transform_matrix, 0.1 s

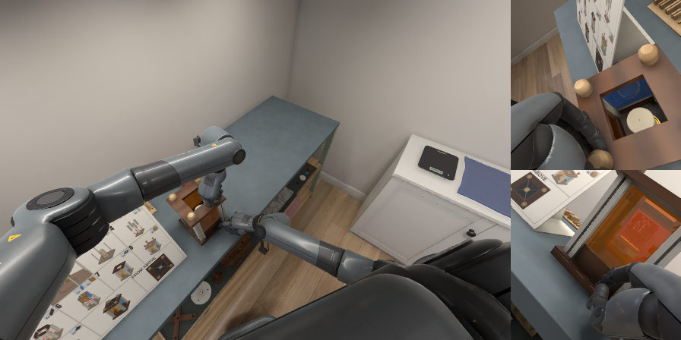R 486 -74 5, 22 25 -94, 64 69 34, 0, tips 35 77 94, 30 110 121, 6 40 65, -13 37 60. L 548 -39 202, 20 -23 -95, 64 -71 31, 19, tips 17 -29 123, 25 -63 125, 6 -65 125, -14 -43 57. Base. Camera 120 -26 800, 61 -23 -76, -35 -94 0
right matrix: -0.739 0.636 0.224 0.486 0.674 0.694 0.253 -0.074 0.005 0.338 -0.941 0.005; gripper: 0.000; thumb: 0.035 0.077 0.094; index: 0.030 0.110 0.121; middle: 0.006 0.040 0.065; ring: -0.013 0.037 0.060
left matrix: 0.744 0.636 0.205 0.548 0.668 -0.707 -0.234 -0.039 -0.004 0.311 -0.951 0.202; gripper: 0.019; thumb: 0.017 -0.029 0.123; index: 0.025 -0.063 0.125; middle: 0.006 -0.065 0.125; ring: -0.014 -0.043 0.057
base: 0.000 0.000 0.000

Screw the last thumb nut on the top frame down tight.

right matrix: -0.739 0.641 0.205 0.485 0.673 0.702 0.231 -0.077 0.004 0.309 -0.951 -0.004; index: 0.029 0.099 0.124
left matrix: 0.683 0.697 0.216 0.549 0.730 -0.650 -0.212 -0.040 -0.008 0.303 -0.953 0.199; gripper: 0.022; thumb: 0.017 -0.027 0.123; index: 0.025 -0.065 0.125; middle: 0.006 -0.067 0.125; ring: -0.013 -0.043 0.056
